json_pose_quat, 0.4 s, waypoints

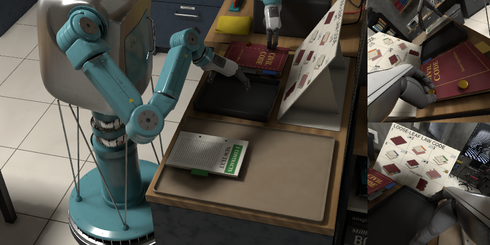R 443 -20 104, 1 33 -94, 100 -3 0, 96, tips 15 -12 123, 21 106 124, 4 106 125. L 510 328 46, -2 1 -100, -40 92 2, 10, tips 14 -35 123, 24 -60 124, 7 -61 124. Base. Camera 806 -1446 1143, -27 73 -63, 95 30 -5
{"right": {"position": [0.443, -0.020, 0.104], "rotation": [0.116, -0.709, -0.685, -0.121], "gripper": 0.096, "thumb": [0.015, -0.012, 0.123], "index": [0.021, 0.106, 0.124], "middle": [0.004, 0.106, 0.125]}, "left": {"position": [0.510, 0.328, 0.046], "rotation": [0.007, 0.202, -0.979, -0.007], "gripper": 0.010, "thumb": [0.014, -0.035, 0.123], "index": [0.024, -0.060, 0.124], "middle": [0.007, -0.061, 0.124]}, "base": [0.000, 0.000, 0.000]}

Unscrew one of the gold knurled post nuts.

{"left": {"position": [0.511, 0.328, 0.046], "rotation": [0.006, 0.029, -1.000, -0.004], "gripper": 0.012, "thumb": [0.015, -0.034, 0.123], "index": [0.024, -0.061, 0.125], "middle": [0.007, -0.062, 0.124]}}
